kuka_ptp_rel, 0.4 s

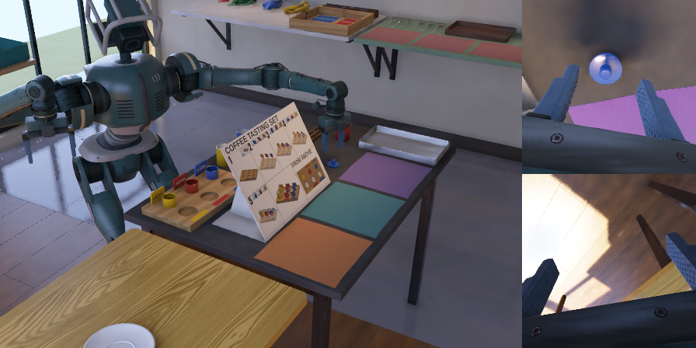R joints 131 88 -98 125 -68 116 -123, 284 -374 213, -1 -1 -100, 25 97 -1, 110. L joints 86 59 -79 55 84 -96 -8, 518 529 74, -1 0 -100, 6 100 0, 59. Torso joints 241. Base. Camera 1945 -839 1007, -71 52 -47, 59 80 0

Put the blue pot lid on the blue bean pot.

R: PTP_REL {A1 -0.04, A2 0.02, A3 -0.03, A4 -0.05, A5 -0.06, A6 -0.03, A7 -0.09}
L: PTP_REL {A1 -1.80, A2 -1.39, A3 0.00, A4 -2.24, A5 -0.15, A6 2.02, A7 -0.83}
